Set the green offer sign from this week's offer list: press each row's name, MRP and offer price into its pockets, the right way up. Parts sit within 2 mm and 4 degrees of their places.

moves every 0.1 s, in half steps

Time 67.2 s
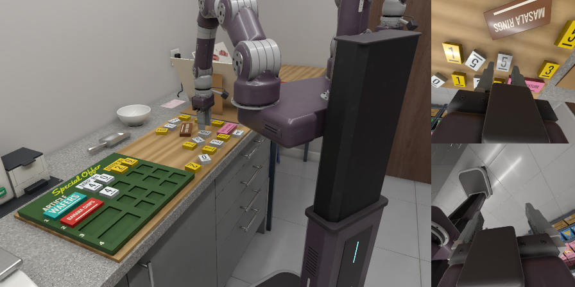C527 R651578550500600500584500554094e610478514 L484640551500600499544501590040e498522522

hold
hold
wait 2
L499500497
hold
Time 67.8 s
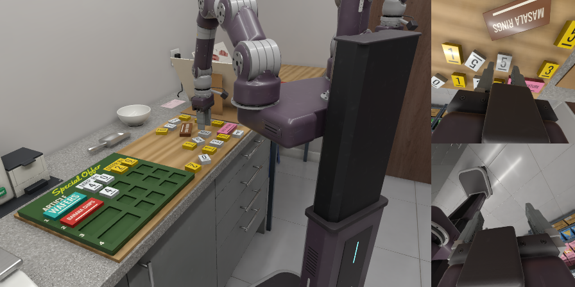C527 R651578550500600500584500554094e610478514 L484640551500600500544500590040e498522522

L500498496
hold
L499498497
L498502499
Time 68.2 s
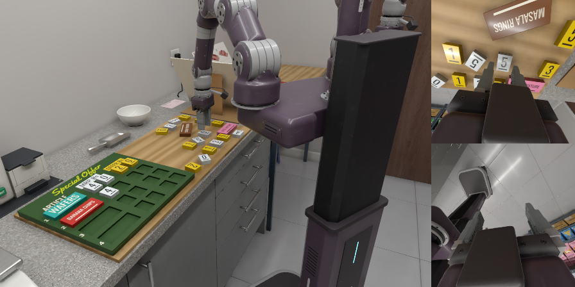C527 R651578550500600500584500554094e610478514 L484640551500600500544500590040e498522521

L498516499
L500530500
L501534498
L501528498
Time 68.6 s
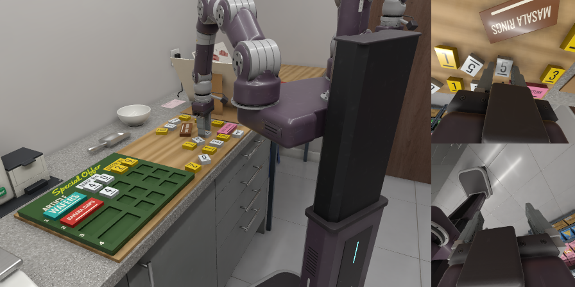C527 R651578550500600500584500554094e610478514 L484646552500600499544500590040e497527523

L499516497
L499504497502500501460
hold
hold
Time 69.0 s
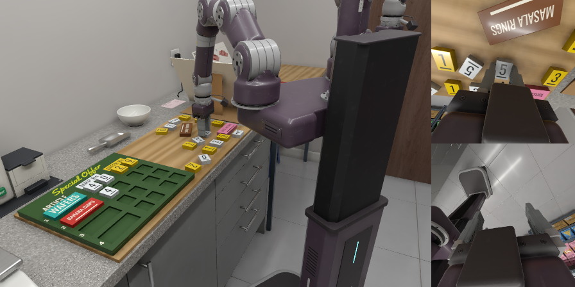C527 R651578550500600500584500554094e610478514 L484648552500600500544500590033e497528524

hold
L501496498
L501474498
L497452496
L489442482
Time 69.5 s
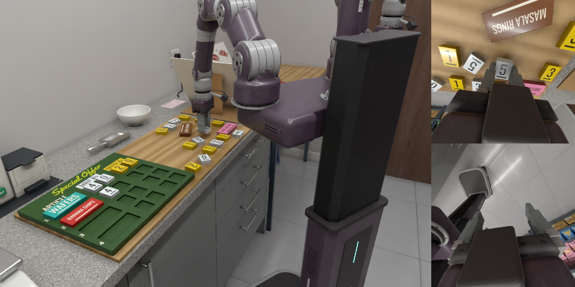C527 R651578550500600500584500554094e610478514 L483641551500600501544500590033e498524522

L479446463
L462460437
L445474414
L434486397
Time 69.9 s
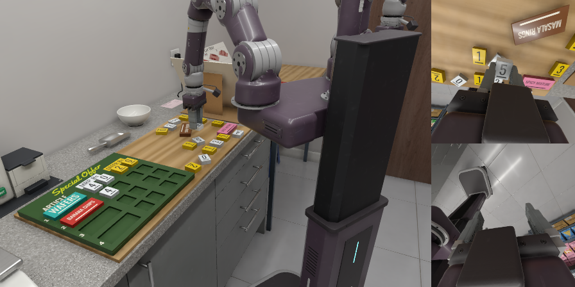C527 R651579550500600500584500554094e610478514 L475634537500600501544499590033e493515514

L430492387
L428496384
L428498384
L428498384
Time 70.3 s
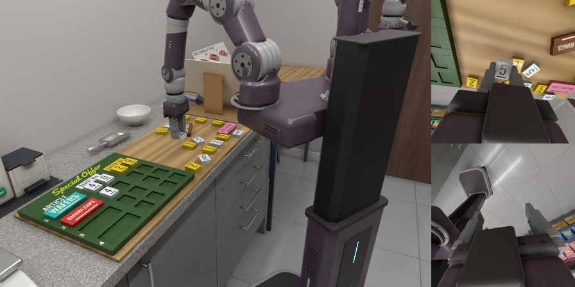C527 R651578550500600500584500554094e610478514 L461633513500600501544499590033e481511500

L429500385
Re500502500 L429500385e443498427
L429500385
L428500386
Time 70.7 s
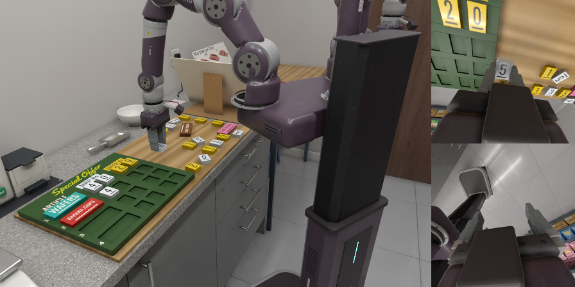C527 R651578550500600500584500554094e610478514 L447633489500600501544499590033e470511483

L427502385
L428504384
L431506386
L436512398499498502500
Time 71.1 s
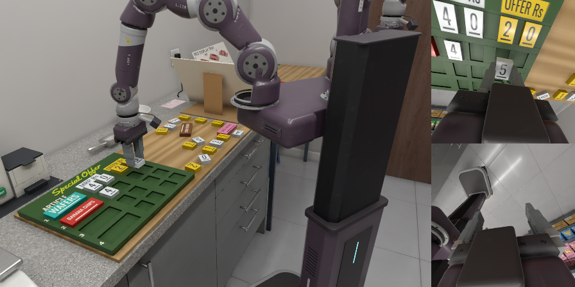C527 R651578550500600500584500554094e610478514 L433634466500600501544499590033e462513466

L444520411
L458524433
L472522457
L487514479
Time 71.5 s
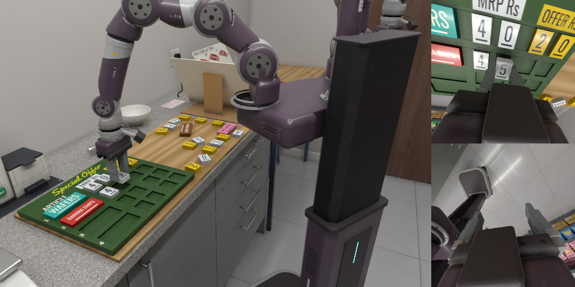C527 R651578550500600500584500554094e610478514 L425639453500600501543499590033e457520456

hold
hold
hold
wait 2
L502498501
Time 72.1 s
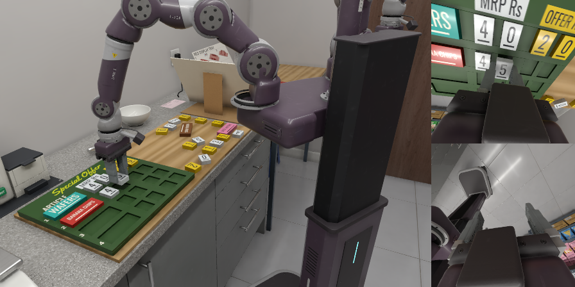C527 R651578550500600500584500554094e610478514 L425639453500600500543500590033e457521455

L503498504
hold
hold
hold
Re494510494 L502510501
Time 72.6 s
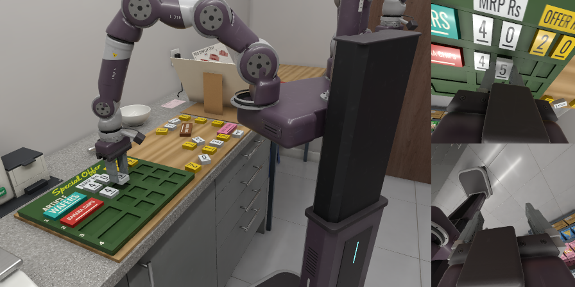C527 R651578550500600500584500554094e610478514 L425639453500600500543500590033e457521455

L504520500
L504522500
L500516500
L502516501
